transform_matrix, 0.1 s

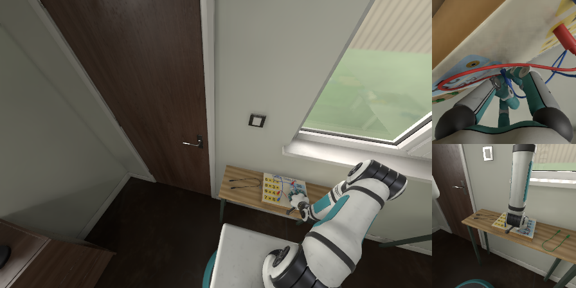R 549 -207 55, 77 2 -64, 64 2 77, 35, tips 0 28 100, 11 3 143, 15 20 147, -14 19 147, -10 3 144. Base. Camera 18 205 1017, 65 17 -74, 25 -97 0
matrix: -0.028 0.640 0.768 0.549 1.000 0.020 0.019 -0.207 -0.004 0.768 -0.640 0.055; gripper: 0.035; thumb: 0.000 0.028 0.100; index: 0.011 0.003 0.143; middle: 0.015 0.020 0.147; ring: -0.014 0.019 0.147; little: -0.010 0.003 0.144
base: 0.000 0.000 0.000

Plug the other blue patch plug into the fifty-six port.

matrix: -0.027 0.645 0.764 0.549 1.000 0.019 0.019 -0.206 -0.002 0.764 -0.645 0.050; index: -0.001 -0.001 0.137; middle: 0.015 0.020 0.146; little: 0.002 0.000 0.138
